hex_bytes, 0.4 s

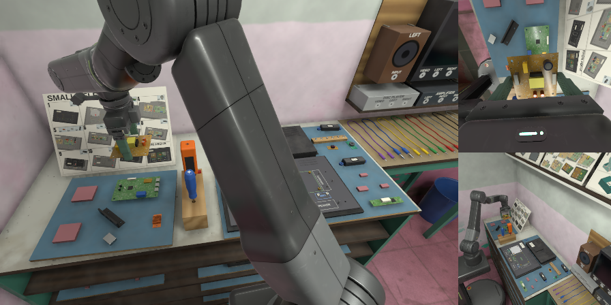R -275 408 503, 0 100 0, -13 -1 99, 93. Base. Camera 637, 0 66 75, 100 0 0

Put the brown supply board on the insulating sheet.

3BE7786018008008003DB800800800
